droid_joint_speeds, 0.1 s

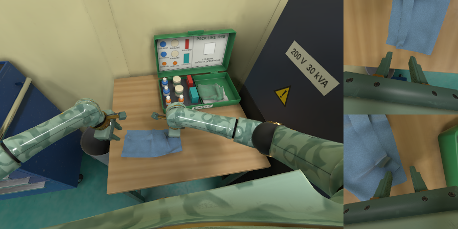R joints 39 18 -70 78 52 -84 7, 453 -91 24, 25 1 -97, 94 -23 24, 40. L joints 48 34 -73 86 79 -77 -33, 456 154 75, 10 -20 -98, -96 23 -14, 38. Torso joints 442. Base. Head -11 56. Camera 105 -14 687, 55 -11 -83, -20 -98 0

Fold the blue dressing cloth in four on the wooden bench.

[-0.03, 0.10, 0.00, 0.11, 0.01, -0.08, 0.04, 0.64, 0.00, 0.00, 0.00, 0.00, 0.00, 0.00, 0.00, 0.65, 0.000, 0.000, 0.000, 0.00, 0.00, 0.00]
